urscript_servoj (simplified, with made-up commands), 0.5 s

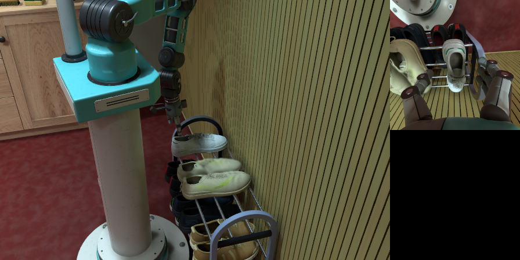R joints -33 89 119 5 -32 -43, 286 143 535, 11 -2 -99, 20 98 0, 79, tips 0 -48 121, 19 46 123, 0 46 123, -19 46 123. Camera -257 -1113 1471, 37 73 -57, 89 -45 0
servoj([-0.5729, 1.5536, 2.0710, 0.0895, -0.5649, -0.7471])
rq_move(64)
set_thumb([0.000, -0.048, 0.121])
set_index([0.019, 0.046, 0.123])
set_middle([0.000, 0.046, 0.123])
set_ring([-0.019, 0.046, 0.123])

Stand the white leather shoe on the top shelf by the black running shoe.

servoj([-0.6148, 1.5047, 2.1603, 0.0966, -0.5996, -0.6988])
rq_move(65)
